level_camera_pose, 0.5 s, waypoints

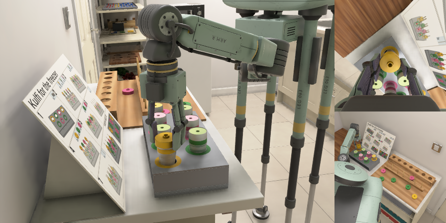R -17 310 620, 0 100 0, -89 0 45, 50. Base. Camera 1296, -2 37 93, 100 4 0
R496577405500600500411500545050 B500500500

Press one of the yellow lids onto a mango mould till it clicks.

R496579405500600500411500545040
